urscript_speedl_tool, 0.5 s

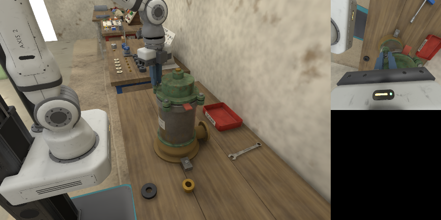R -38 285 591, -1 100 0, 74 0 67, 12. Base. Camera 582, -1 58 82, 100 2 0

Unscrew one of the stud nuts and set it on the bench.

speedl(in_tool([0.000, 0.000, -0.008, 0.00, 0.00, -0.93]), a=5)
rq_move(255)
set_base([0.000, 0.000, 0.000])
